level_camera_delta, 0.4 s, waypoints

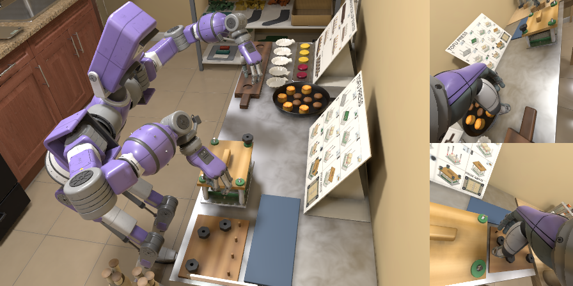R -76 807 749, 0 100 0, 80 0 -60, 44, tips 15 17 125, 24 77 126, 7 76 125, -10 40 66. L 64 785 1297, 0 100 -1, -52 1 85, 42, tips 15 -18 125, 23 -76 125, 6 -75 126, -10 -40 66. Base. Camera 936, -7 65 76, 99 10 0

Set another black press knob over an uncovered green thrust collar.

R452569408500512500499t500499500i500500500m500499500r500500500 L500500500500500500501t500500500i500500500r500500499 B500500500
